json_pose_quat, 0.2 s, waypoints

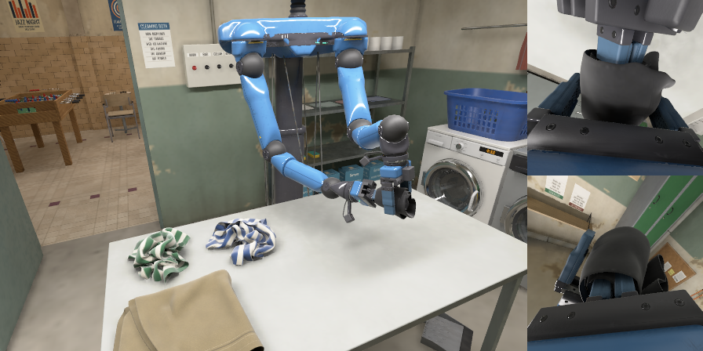R 683 105 1047, 84 52 15, -31 68 -66, 8. L 687 112 1036, 17 11 -98, -53 85 0, 94. Base. Camera 1395 -415 1476, -91 16 -39, 19 98 -3
{"right": {"position": [0.683, 0.105, 1.047], "rotation": [0.754, -0.394, 0.522, -0.067], "gripper": 0.008}, "left": {"position": [0.687, 0.112, 1.036], "rotation": [0.096, -0.272, 0.957, 0.028], "gripper": 0.094}, "base": [0.000, 0.000, 0.000]}

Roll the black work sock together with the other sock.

{"right": {"position": [0.683, 0.104, 1.048], "rotation": [0.754, -0.396, 0.520, -0.068], "gripper": 0.000}, "left": {"rotation": [0.090, -0.274, 0.957, 0.027], "gripper": 0.091}, "base": [0.000, 0.000, 0.001]}
